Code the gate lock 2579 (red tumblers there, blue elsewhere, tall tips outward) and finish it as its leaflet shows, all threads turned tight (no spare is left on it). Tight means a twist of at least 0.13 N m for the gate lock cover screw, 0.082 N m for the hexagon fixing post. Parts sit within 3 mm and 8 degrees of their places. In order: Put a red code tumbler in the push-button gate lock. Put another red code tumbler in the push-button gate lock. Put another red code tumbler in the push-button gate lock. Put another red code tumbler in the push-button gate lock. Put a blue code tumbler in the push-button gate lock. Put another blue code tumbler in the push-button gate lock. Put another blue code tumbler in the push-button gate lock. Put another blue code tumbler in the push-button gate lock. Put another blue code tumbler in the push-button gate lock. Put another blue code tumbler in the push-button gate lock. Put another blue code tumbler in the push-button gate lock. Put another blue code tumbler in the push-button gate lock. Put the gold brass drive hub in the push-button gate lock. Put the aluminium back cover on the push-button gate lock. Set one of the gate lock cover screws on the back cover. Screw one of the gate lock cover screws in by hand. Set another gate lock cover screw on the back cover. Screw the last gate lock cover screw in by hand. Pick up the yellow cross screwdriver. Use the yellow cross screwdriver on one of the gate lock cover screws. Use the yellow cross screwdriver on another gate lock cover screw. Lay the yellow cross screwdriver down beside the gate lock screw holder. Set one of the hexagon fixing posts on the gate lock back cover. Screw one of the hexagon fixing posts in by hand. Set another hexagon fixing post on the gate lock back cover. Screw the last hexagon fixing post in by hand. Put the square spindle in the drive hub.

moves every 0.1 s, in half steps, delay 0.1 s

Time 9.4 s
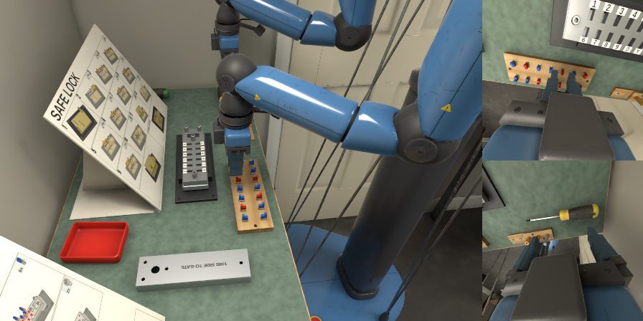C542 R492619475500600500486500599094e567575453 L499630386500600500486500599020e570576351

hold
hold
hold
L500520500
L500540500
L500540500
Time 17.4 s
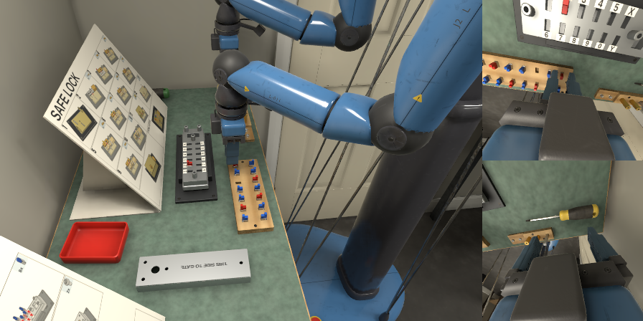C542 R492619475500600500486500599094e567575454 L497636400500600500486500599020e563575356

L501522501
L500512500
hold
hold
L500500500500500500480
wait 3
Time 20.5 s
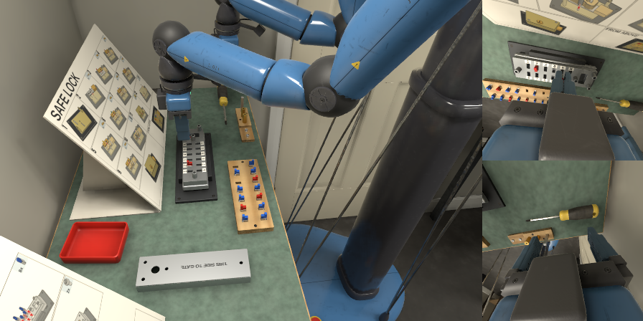C542 R492619475500600500486500599094e567575453 L468624407500600500486500599005e538567369

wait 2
L500514500
L500528500
L501526501
L501520501
L500522500
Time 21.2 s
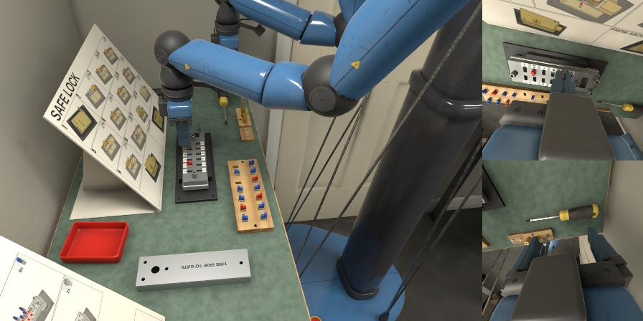C542 R492619475500600500486500599094e567575454 L468630408500600500486500599005e538566369

L500524500
L500514500
hold
hold
L500500500500500500510
L500500500500500500506
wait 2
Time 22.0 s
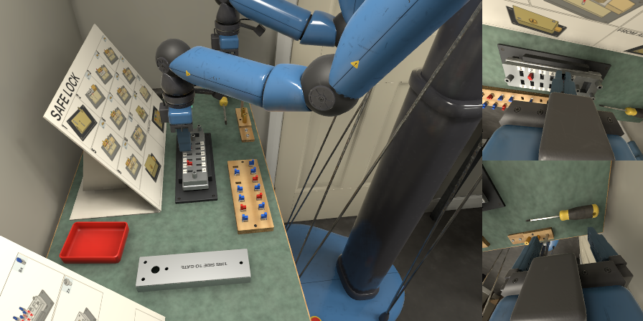C542 R492619475500600500486500599094e567575454 L468633408500600500486500599005e537566369

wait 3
L501500499
hold
L500500500
hold
L500486500
L500462500
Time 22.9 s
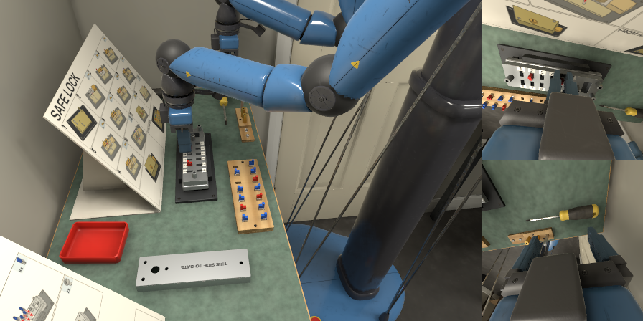C542 R492619475500600500486500599094e567575454 L468633408500600500486500599011e537566369

L517462489500500500509
L547482467
L568500449
L578510442
L579514441
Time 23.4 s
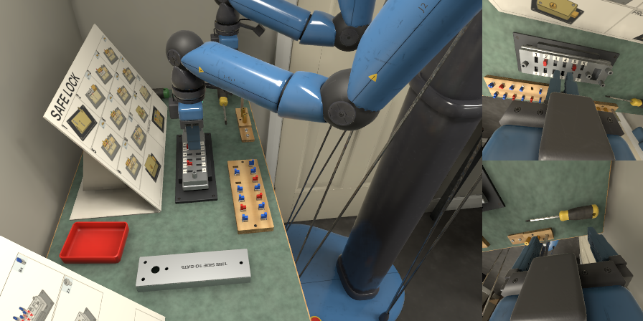C542 R492619475500600500486500599094e567575454 L479627400500600500486500599020e552573360

L578514442
L579516443
L578516442
L574514446
L565512452
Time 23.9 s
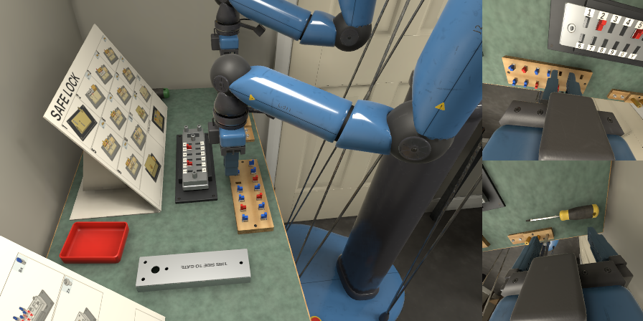C542 R492619475500600500486500599094e567575454 L501631383500600501486499599020e575575348

L554508460
L541506470
L528506480
L514504489
L506502494
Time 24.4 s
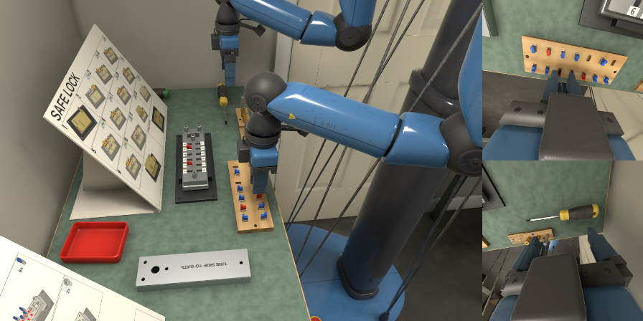C542 R492619475500600500486500599094e567575454 L513634375500600500486500599020e586574344

hold
hold
hold
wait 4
L501512499
L503524500
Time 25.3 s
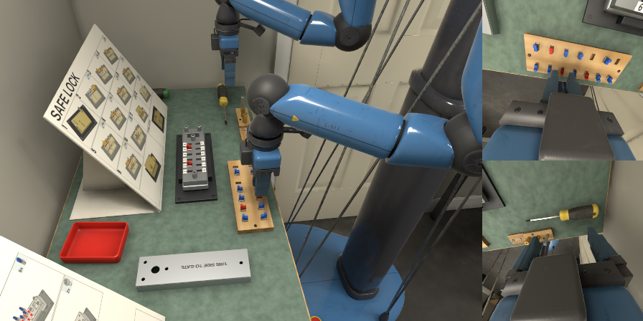C542 R492619475500600500486500599094e567575454 L513634374500600500486500599020e587574344

L503526500
L501520499
L500512500
hold
L500500500
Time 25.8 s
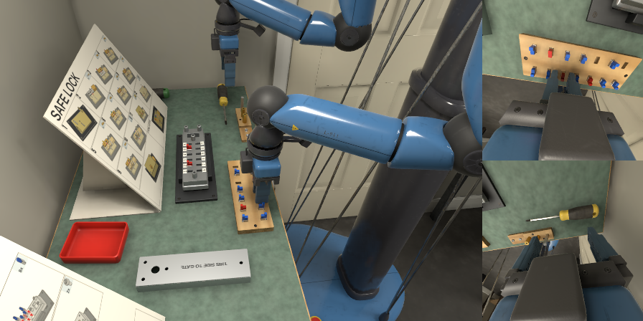C542 R492619475500600500486500599094e567575454 L513639374500600500486500599020e587574344

L500500500500500500480
hold
L500498500
hold
hold
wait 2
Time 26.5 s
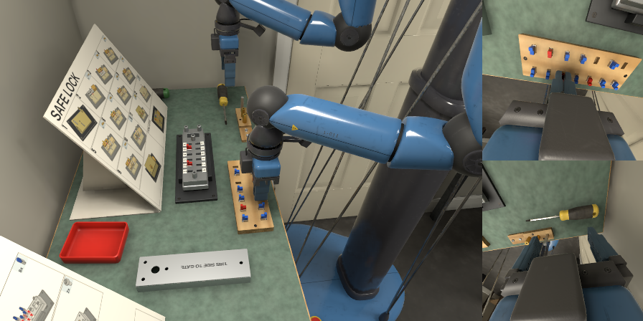C542 R492619475500600500486500599094e567575454 L513639374500600500486500599005e587574344

hold
L500478500
L499452501
L492436506
L476432513
L449454528
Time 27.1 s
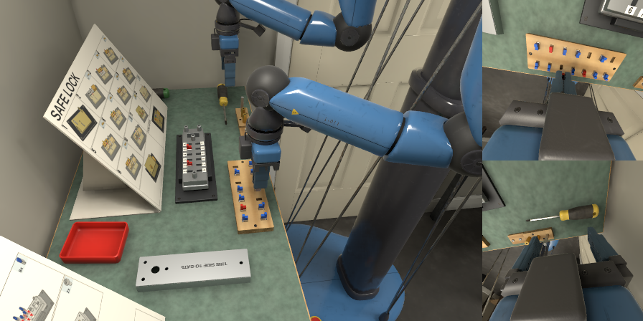C542 R492619475500600500486500599094e567575454 L511626376500600500486500599005e584575345

L424482542
L412496548
L412500548
L421500545
L432498540
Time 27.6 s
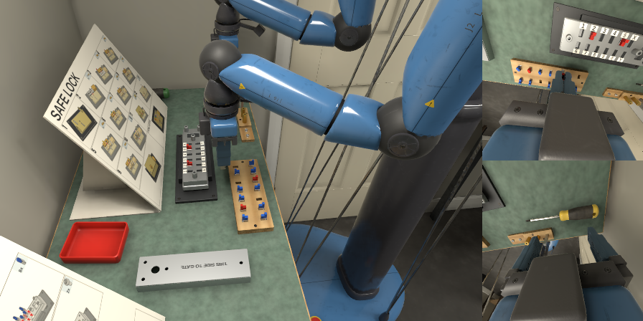C542 R491619475500600500486500599094e567575454 L488624388501600500486500599005e560575355

L446498531
L460498523
L475498514
L487498507
L496500501
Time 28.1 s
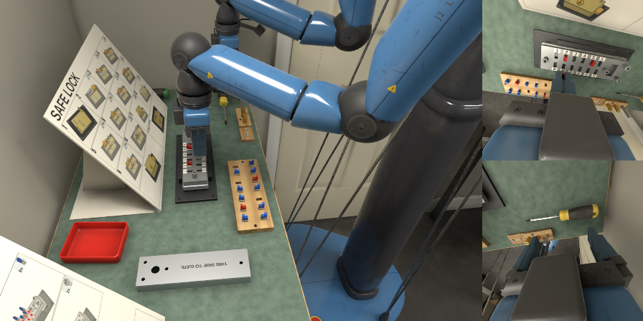C542 R492619475500600500486500599094e567575453 L478624394500600500486500599005e550572360

hold
hold
hold
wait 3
L500514500
L500526500
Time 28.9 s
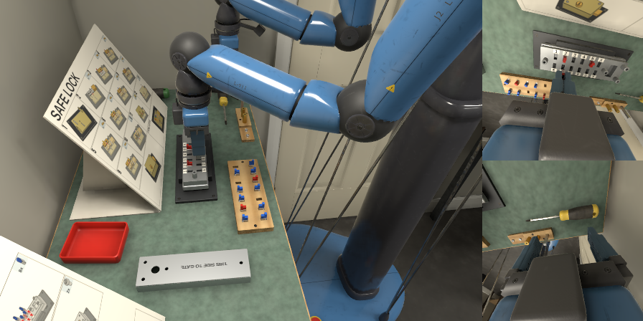C542 R492619475500600500486500599094e567575454 L478625394500600500486500599005e550572360

L500526500
L500522500499500501500
L500522500
L500522500
L500514500
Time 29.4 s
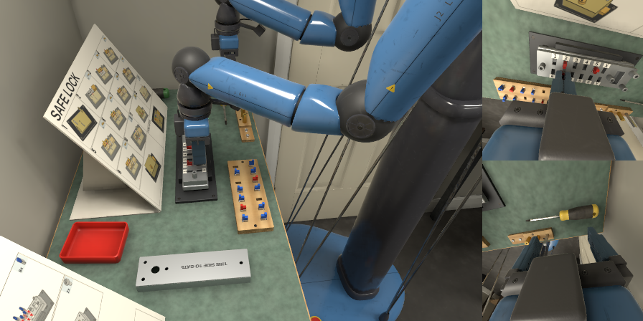C542 R492619475500600500486500599094e567575454 L478632394500600499486501599005e550572360

hold
hold
L500502500500500500510
L500502500500500500506
hold
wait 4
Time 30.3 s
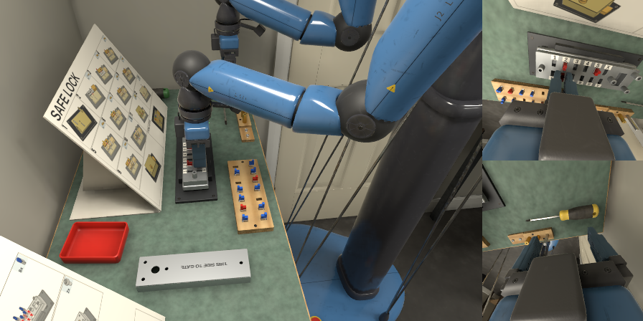C542 R492619475500600500486500599094e567575454 L478633394500600500486500599011e550572360

hold
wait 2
L500474500
L507454499500500500509
L538472493
L571500489
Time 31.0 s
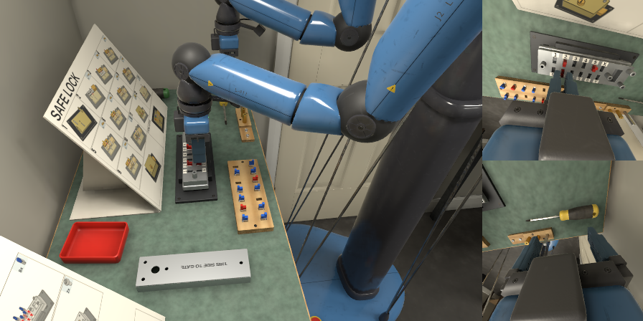C542 R492619475500600500486500599094e567575454 L479627394499600500486500599011e554573359

L588514486
L592520484
L583520484
L571518486
L555516490
